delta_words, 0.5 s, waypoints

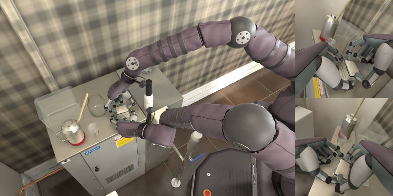R -105 756 497, 9 97 -24, -94 1 -33, 26, tips 16 13 123, 15 72 123, 7 38 65, -9 37 58, -23 36 52. L -105 769 488, -30 47 83, 94 0 34, 34, tips 15 -5 140, 15 -73 141, 7 -36 71, -9 -33 63, -22 -33 56. Camera 800, 1 80 60, 100 -1 0

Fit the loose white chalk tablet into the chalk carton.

R right 0 open 7t500495502i500504503m500499502r500499502l500500501 L right 0 close 15t500496500i500505499m500500500r500500500l500500500
